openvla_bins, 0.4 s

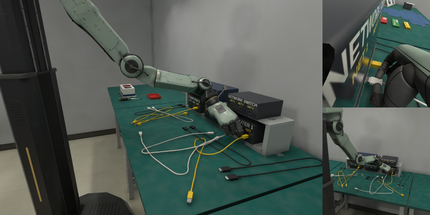R 335 121 832, 42 84 35, 19 29 -94, 0, tips 21 44 128, 25 72 130, 8 55 75, -14 52 67. Base. Camera 1211, -2 -95 -30

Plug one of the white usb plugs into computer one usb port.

129 128 128 128 128 128 0 127 129 128 128 128 128 128 128 128 128 128 128 128 128 128
